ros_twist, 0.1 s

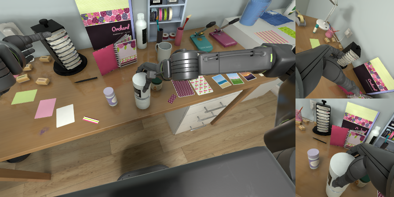R 449 -60 163, 2 45 -89, 99 12 9, 64, tips 12 0 106, 17 77 105, 3 76 105, -11 72 102, -23 70 93. L 504 212 340, 86 -46 -24, -37 -86 34, 81, tips 13 10 103, 18 -89 104, 3 -89 105, -11 -90 102, -24 -88 86. Camera 123 -15 536, 54 -12 -83, -21 -98 0

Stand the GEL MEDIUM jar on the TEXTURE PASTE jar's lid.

right_twist: {linear: {x: 0.001, y: 0.004, z: -0.011}, angular: {x: 0.00, y: 0.00, z: 0.00}}
right_gripper: {position: 0.049}
right_thumb: {thumb_x: 0.000, thumb_y: 0.000, thumb_z: 0.000}
right_index: {index_x: 0.000, index_y: 0.000, index_z: 0.000}
right_middle: {middle_x: 0.000, middle_y: 0.000, middle_z: 0.000}
right_ring: {ring_x: 0.000, ring_y: 0.000, ring_z: 0.000}
right_little: {little_x: 0.000, little_y: 0.000, little_z: 0.000}
left_twist: {linear: {x: 0.000, y: 0.000, z: 0.000}, angular: {x: 0.00, y: 0.00, z: 0.00}}
left_gripper: {position: 0.081}
left_thumb: {thumb_x: 0.000, thumb_y: 0.000, thumb_z: 0.000}
left_index: {index_x: 0.000, index_y: 0.000, index_z: 0.000}
left_middle: {middle_x: 0.000, middle_y: 0.000, middle_z: 0.000}
left_ring: {ring_x: 0.000, ring_y: 0.000, ring_z: 0.000}
left_little: {little_x: 0.000, little_y: 0.000, little_z: 0.000}
